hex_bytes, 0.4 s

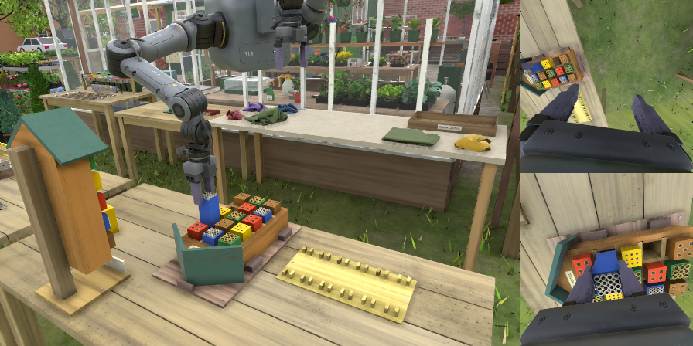R -191 474 983, 0 100 0, 54 0 84, 43. L 104 131 1280, 0 100 0, 84 0 54, 94. Base. Camera 657, -2 38 93, 100 5 0

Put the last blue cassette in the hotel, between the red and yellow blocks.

7FA8038E9800800800A49800800800800800800000800800800
